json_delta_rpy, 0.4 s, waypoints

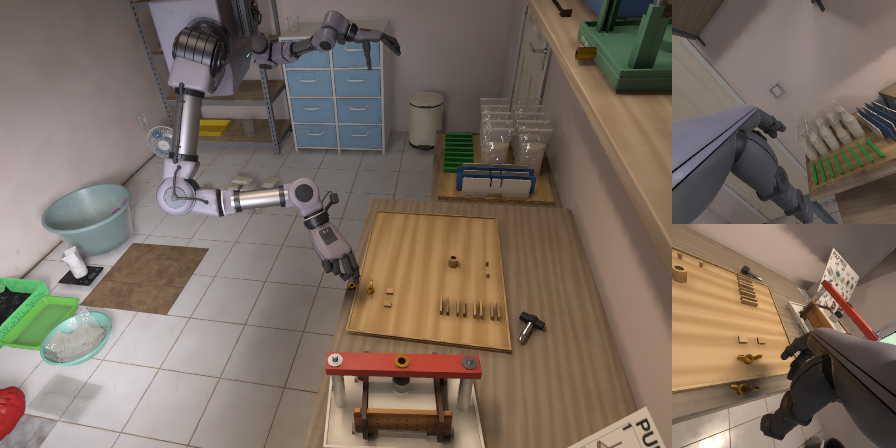R 352 -469 89, 0 0 -100, 64 -77 0, 66, tips 15 0 124, 25 97 125, 5 65 117, -11 40 66, -27 37 59. L 499 380 347, 43 0 -90, -90 0 -43, 96, tips 15 12 123, 26 -105 124, 5 -106 125, -16 -106 122, -40 -102 103. Base. Camera 442 -1296 872, -9 79 -61, 100 4 -8

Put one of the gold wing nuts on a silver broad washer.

{"right": {"position": {"x": 0.1, "y": 0.0, "z": 0.1}, "grip": 1.00, "thumb": {"thumb_x": 0.0, "thumb_y": -11.8, "thumb_z": -0.7}, "index": {"index_x": 1.3, "index_y": 9.2, "index_z": -1.0}, "middle": {"middle_x": 0.0, "middle_y": 40.5, "middle_z": 8.4}, "ring": {"ring_x": 0.0, "ring_y": 0.0, "ring_z": 0.1}, "little": {"little_x": 0.0, "little_y": 0.0, "little_z": 0.1}}, "left": {"thumb": {"thumb_x": 0.0, "thumb_y": -0.1, "thumb_z": 0.0}}, "base": {"forward": 0.1, "left": -0.2, "turn_left": 0.0}}
